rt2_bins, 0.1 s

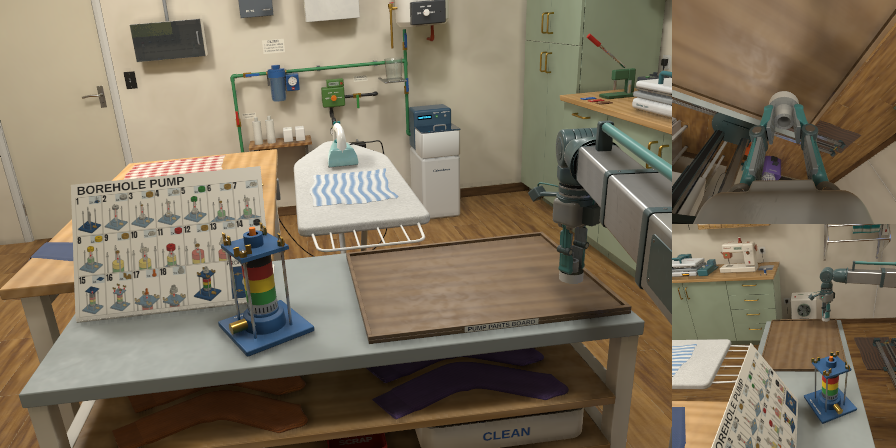R 783 -152 86, 0 0 -100, 46 -89 0, 22. Camera -205 356 581, 94 -5 -35, -9 -99 -8

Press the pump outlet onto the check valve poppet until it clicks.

0 129 144 137 128 128 128 212
